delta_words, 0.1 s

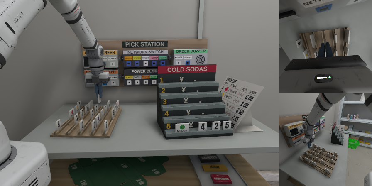R -214 244 945, 1 99 10, 100 0 -9, 4. Camera 337, 0 24 97, 100 1 0

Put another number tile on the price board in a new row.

R right 19 up 46 near 25 cw 6 close 4
